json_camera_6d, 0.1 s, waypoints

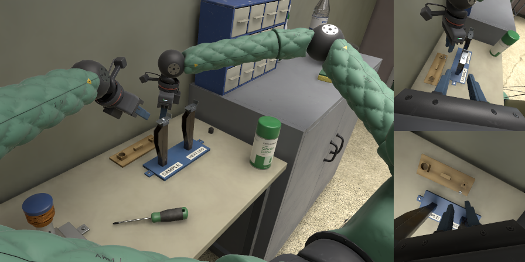R -121 -41 1070, -20 82 53, 1 -54 84, 26. L -161 -52 850, 35 28 89, 83 35 -44, 38. Camera 674, 7 -84 -54
{"right": {"position": [-0.121, -0.041, 1.070], "rotation": [-0.979, -0.177, -0.099, 0.013, -0.540, 0.842], "gripper": 0.026}, "left": {"position": [-0.161, -0.052, 0.850], "rotation": [0.437, -0.893, 0.108, 0.827, 0.351, -0.439], "gripper": 0.038}}

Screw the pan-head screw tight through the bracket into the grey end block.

{"right": {"position": [-0.132, -0.023, 1.083], "rotation": [-0.989, -0.110, -0.103, -0.027, -0.547, 0.837], "gripper": 0.026}, "left": {"position": [-0.162, -0.052, 0.850], "rotation": [0.437, -0.893, 0.108, 0.827, 0.351, -0.440], "gripper": 0.038}}
